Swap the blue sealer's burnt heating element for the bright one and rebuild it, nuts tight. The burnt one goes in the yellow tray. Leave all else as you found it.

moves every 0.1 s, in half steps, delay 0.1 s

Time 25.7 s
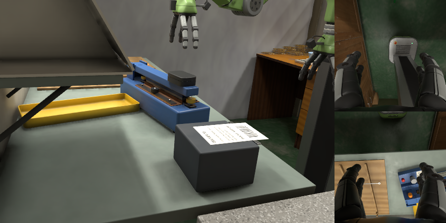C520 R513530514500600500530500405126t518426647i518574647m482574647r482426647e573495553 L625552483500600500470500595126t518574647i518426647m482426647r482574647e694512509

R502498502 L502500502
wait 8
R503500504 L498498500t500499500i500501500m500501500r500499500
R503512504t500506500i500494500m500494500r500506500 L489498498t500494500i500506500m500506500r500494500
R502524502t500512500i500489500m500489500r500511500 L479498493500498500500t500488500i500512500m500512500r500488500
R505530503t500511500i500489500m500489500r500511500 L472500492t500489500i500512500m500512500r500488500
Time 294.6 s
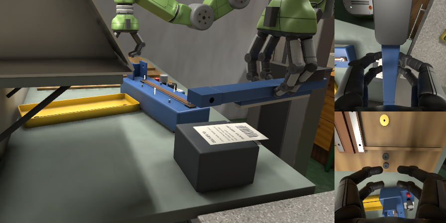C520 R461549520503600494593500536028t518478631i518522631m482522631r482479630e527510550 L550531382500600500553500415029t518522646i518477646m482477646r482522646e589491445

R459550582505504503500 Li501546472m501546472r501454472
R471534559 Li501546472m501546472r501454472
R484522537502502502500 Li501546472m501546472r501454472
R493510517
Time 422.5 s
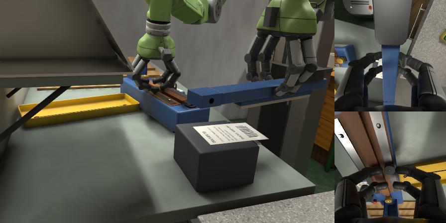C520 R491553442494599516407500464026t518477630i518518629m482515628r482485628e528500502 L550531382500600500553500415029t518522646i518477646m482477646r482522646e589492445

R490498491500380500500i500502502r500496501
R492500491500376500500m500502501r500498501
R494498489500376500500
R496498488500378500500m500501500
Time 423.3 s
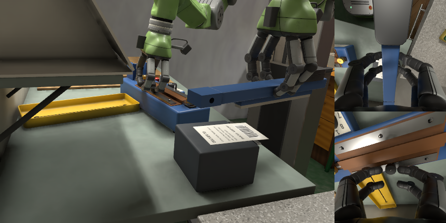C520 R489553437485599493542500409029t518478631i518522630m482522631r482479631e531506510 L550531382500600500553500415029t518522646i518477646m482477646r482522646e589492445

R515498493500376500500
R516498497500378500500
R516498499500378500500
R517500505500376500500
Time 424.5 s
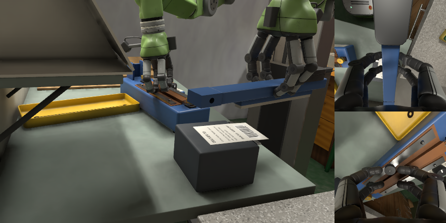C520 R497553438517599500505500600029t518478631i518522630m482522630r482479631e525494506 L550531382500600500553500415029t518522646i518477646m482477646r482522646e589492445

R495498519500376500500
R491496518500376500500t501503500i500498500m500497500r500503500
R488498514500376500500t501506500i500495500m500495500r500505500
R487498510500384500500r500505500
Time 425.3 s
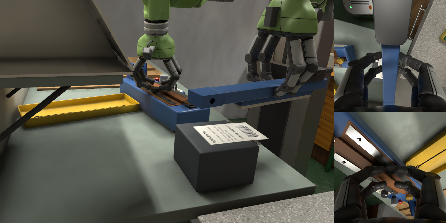C520 R494553442503598517401500517019t519482631i518517630m482516630r482485631e526483501 L550531382500600500553500415029t518522646i518477646m482477646r482522646e589492445

R503498506500510500500t500506497i500493496m500493496r500507495
R509498503500550500500t500503498i500497498m500498498r500503498 Lt501467483i499546472m499546473r499454471
R514498500500594500500t499504499i500496499m500499500r500501501
R513498496498618500500i500494498m500499500r500501501
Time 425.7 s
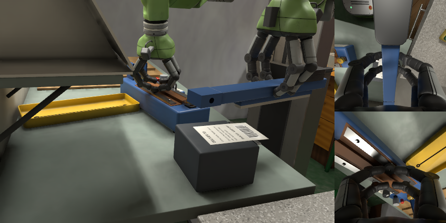C520 R494553443505598517405500530018t519482630i518516630m482510627r482491627e526483501 L550531382500600500553500415029t518522646i518477646m482477646r482522646e589492445

R513498494498622500500t500505499i500493498m500498500r500502500
R511498492500622500500t500505498i500492497m500497499r500503499
R509498490500622500500t500506497i500491496m500497499r500503498
R504498487500624500500i500490495m500496499r500504498
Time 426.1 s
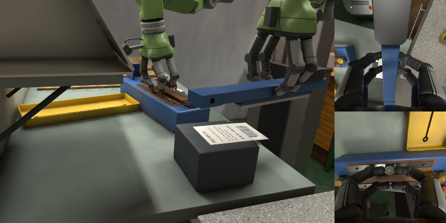C520 R497552440516598507460500592017t518483630i518516630m482509627r482492628e525490504 L550531382500600500553500415029t519522646i518477646m482477646r482522646e589492445

R500498488500624500500i500491495m500498499r500502499
R496498488498622500500t500505497i500492496m500499500
R494498489498622500500t500504498i500493497m500501501r500499501
R490498491500622500500t500503498i500494497m500503501r500498501
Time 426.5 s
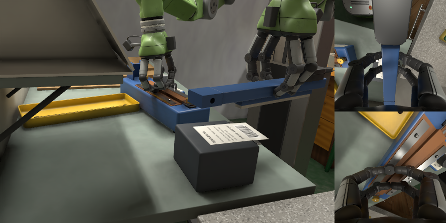C520 R497552436515599492546500589017t518483631i518516630m482507627r482493627e526499508 L550531382500600500553500415029t519522646i518477646m482477646r482522646e589492445

R487498492500624500500t500502499i500495498r500497502
R485500496500624500500i499496498m500503501r500497501
R484498499498622500500r500497501
R484498503500622500500i499495497r500499500
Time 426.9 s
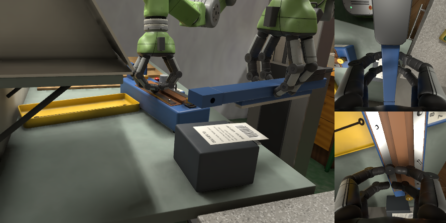C520 R494552434504599484598500521017t518483630i518516630m482510628r482491628e529505511 L550531382500600500553500415029t519522646i518477646m482477646r482522646e589492445

R483498507500624500500t500503499i499493496m500498499r500502499
R484500511500622500500t500505498i499491495m500496498r500504498
R486498514500622502500i499489495m500495498r500505498
R488498516500624502500i499489495
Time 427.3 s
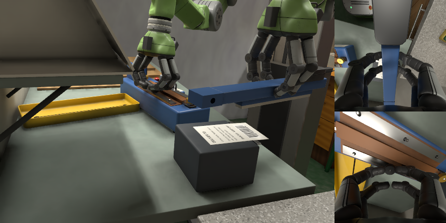C520 R491552435490599486579500439017t518483630i518517630m482509628r482491628e531507511 L550531382500600500553500415029t519522646i518477646m482477646r482522646e589492445

R491498518500624500500i499490495m500499499r500501499
R495498521500622500500t501504498i499491496m500501500r500499500
R498500523500622500500t501503499i499493497m500502501r500498501
R502500522500622500500t500502499i499494497m500503502r500497502
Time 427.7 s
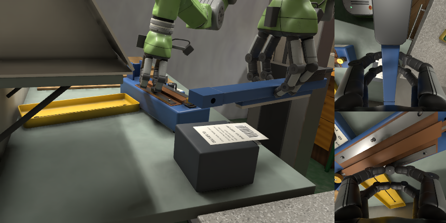C520 R489552438483599500503500400017t518484631i518516630m482507627r482493627e531505508 L550531382500600500553500415029t519522646i518477646m482477646r482522646e589492445

R506500521500622500500t500501499i499495497
R509500519500624500500i499495497m500503501r500498501
R511498516500616500500i499496498m500501500
R510498513500580500500t500501500i500499500m500499500r500501500
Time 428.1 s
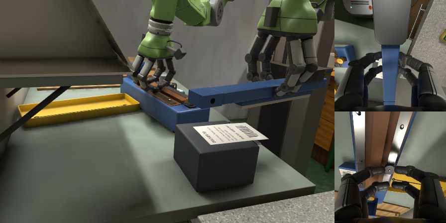C520 R490552441488598513425500434017t519483630i518516629m482510628r482490629e530502503 L550531382500600500553500415029t519522646i518477646m482477646r482522646e589492445

R506500509500532500500t500501500i500501501r500500499
R498500502500464498500t500499500i500503502m500500499r500499500
R491500497500408498500t500498500i500503501m500502500r500498500
R491500493500380500500t500497500i500504501m500503500r500497500
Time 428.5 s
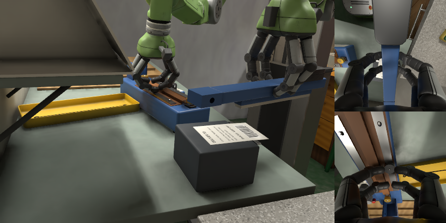C520 R491552442492599515411500455018t519482631i518517630m482510628r482490628e529501503 L550531382500600500553500415029t519522646i518477646m482477646r482522646e589492445

R492498491500376502500t500495500i500506500m500508501r500492501
R494496489500376500500t500497499i500506500m500509501r500491501
R498498486500378500500t500499500i500503500m500508502r500492502
R502498488500378500500i500499500e503506518
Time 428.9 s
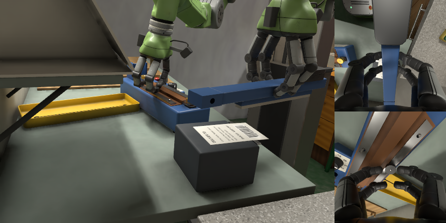C520 R489553439483599504477500403029t519477631i518522630m482516629r482484629e531505507 L550531382500600500553500415029t519522646i518477646m482477646r482522646e589492445

R504498487500376500500m500503501r500497501e501504518
R508498489500376500500e496504515
R513500492500376500500
R513496494498376500500
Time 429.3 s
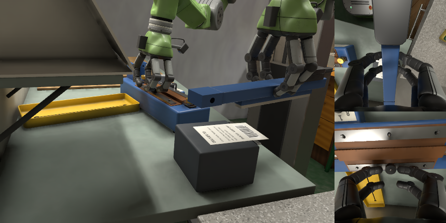C520 R490553435488599489569500428028t519478631i518522630m482521630r482479630e531506511 L550531382500600500553500415029t519522646i518477646m482477646r482522646e589492445

R516498497498378500500
R516498499500378500500
R517498503500376500500
R515496508500376500500
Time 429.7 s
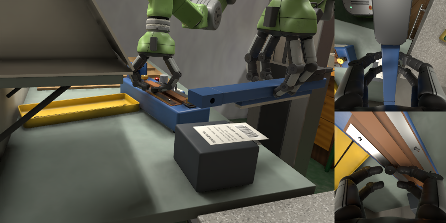C520 R493553434501599483600500508028t519478631i518522630m482522630r482478630e529505511 L550531382500600500553500415029t519522646i518477646m482477646r482522646e589492445

R516498512500376500500
R514498514500376500500
R513498516500376498500
R507496519500376498500
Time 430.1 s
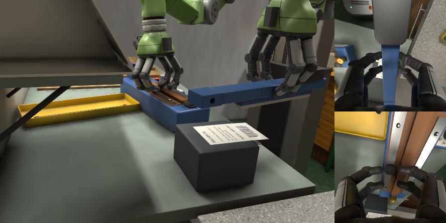C520 R496553436513599489565500576028t519478631i518522630m482522630r482478630e527501509 L550531382500600500553500415029t519522646i518477646m482477646r482522646e589492445

R504498522500376500500
R501498520500376500500
R499498518500378500500
R495498519500376500500
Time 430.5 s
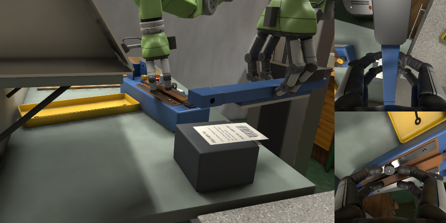C520 R497553439517598503482500598028t519478631i518522630m482522630r482478630e525493505 L550531382500600500553500415029t519522646i518477646m482477646r482522646e589492445

R491496518498376500500t500504499i500498500m500498500r500502500
R488496514500376500500t500506499i500495500m500495500r500505500
R488498512500386500500t500505500
R491498508500426500500t500503500i500495500m500495500r500505500
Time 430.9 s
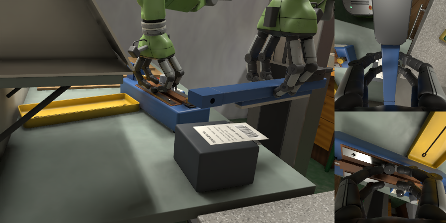C520 R495553442509598515412500548023t519481630i518520630m482520630r482480630e525486502 L550531382500600500553500415029t519522646i518477646m482477646r482522646e589492445

R497498507500470500500t500497500i500498500m500498500r500502500
Rt500500499i500496499m500497499r500503499
Rt500503498i500493496m500494497r500506497
R503500504498510500500t500506497i500490494m500492495r500508495
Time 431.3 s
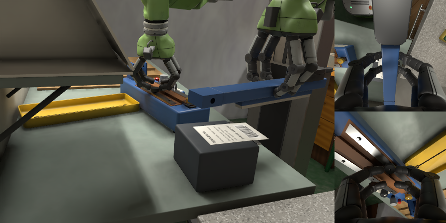C520 R494552443503598518401500516020t519481630i518517631m482516630r482484630e526484501 L550531382500600500553500415029t519522646i518477646m482477646r482522646e589492445

R508498501498550500500i500491495e493496497
R514498500500594500500t500508497i500490496m500494498r500506498
R515498495500618500500
R513500494500622500500i500490496
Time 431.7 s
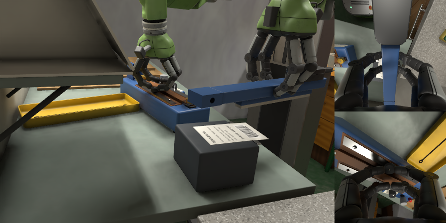C520 R495552442509599515412500548016t519483629i518515629m482508626r482492626e525485502 L550531382500600500553500415029t519522646i518477646m482477646r482522646e589491445

R509502490500622500500i500489496
R506502489500624500500
R502502488500624500500t500505498i500491497m500500501r500500501
R498502488500622498500t500504498i500493497m500502501r500498501
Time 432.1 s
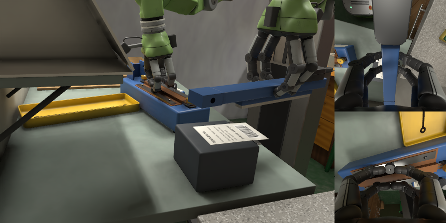C520 R497552439517599503481500598016t519484630i518515630m482507626r482493626e525492505 L550531382500600500553500415029t519522646i518477646m482477646r482522646e589491445

R494502489500622498500t500503499i500494498m500503502r500497502
R492502489500624500500t500502499i500496499m500504502r500496502
R489502492500624500500m500504502r500496502
R487502494498622500500t500501500i500497499
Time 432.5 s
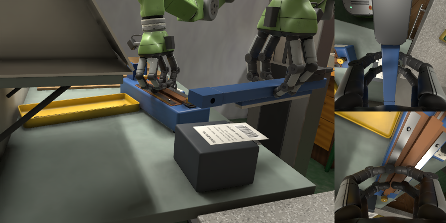C520 R496552435512599488572500569016t519484630i518516630m482510628r482490629e527501510 L550531382500600500553500415029t519522646i518477646m482477646r482522646e589491445

R486502498498622500500t500502499i500496498m500501500r500499500
R484502501500622500500t500503499i500494498m500498499r500502499
R483504505500624500500
R483502509500624500500 Lt499467483i501546471m501545472r501454471
